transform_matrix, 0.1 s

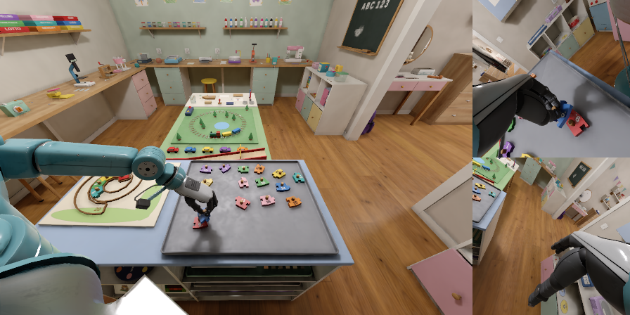R 311 -481 352, 0 0 -100, 100 0 0, 96, tips 15 -12 123, 21 106 124, 4 106 125. L 360 263 76, 2 -2 -100, -48 88 -3, 4, tips 15 -36 124, 24 -55 126, 6 -55 125. Base. Head 29 41. Camera 175 42 530, 66 37 -65, 49 -87 0
right matrix: -0.001 1.000 0.001 0.311 1.000 0.001 0.002 -0.481 0.002 0.001 -1.000 0.352; gripper: 0.096; thumb: 0.015 -0.012 0.123; index: 0.021 0.106 0.124; middle: 0.004 0.106 0.125
left matrix: -0.880 -0.475 0.019 0.360 -0.476 0.879 -0.023 0.263 -0.006 -0.030 -1.000 0.076; gripper: 0.004; thumb: 0.015 -0.036 0.124; index: 0.024 -0.055 0.126; middle: 0.006 -0.055 0.125
base: 0.000 0.000 0.000
head: 0.514 0.710

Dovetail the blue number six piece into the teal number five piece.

right matrix: -0.001 1.000 0.001 0.311 1.000 0.001 0.001 -0.481 0.001 0.001 -1.000 0.352
left matrix: -0.799 -0.600 0.036 0.341 -0.601 0.799 -0.033 0.326 -0.009 -0.048 -0.999 0.075; gripper: 0.000; thumb: 0.016 -0.043 0.123; index: 0.023 -0.052 0.125; middle: 0.006 -0.052 0.124
